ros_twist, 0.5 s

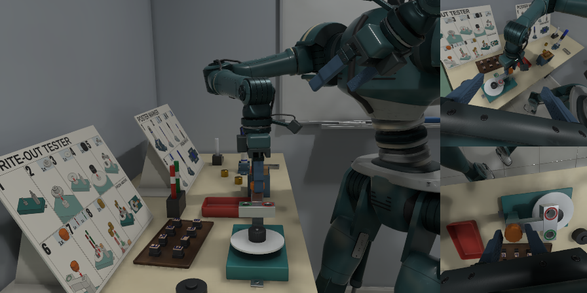R 385 -45 143, 0 0 -100, 43 90 0, 43. L 321 132 370, 24 -76 -61, -97 -25 -6, 110. Base. Camera 804 661 402, -41 -89 -20, -90 43 -3

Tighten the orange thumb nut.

right_twist: {linear: {x: -0.001, y: 0.000, z: -0.001}, angular: {x: 0.02, y: 0.00, z: 2.06}}
right_gripper: {position: 0.043}
left_twist: {linear: {x: 0.000, y: 0.000, z: 0.000}, angular: {x: 0.00, y: 0.00, z: 0.00}}
left_gripper: {position: 0.110}
cmd_vel: {linear: {x: 0.000, y: 0.000}, angular: {z: 0.000}}
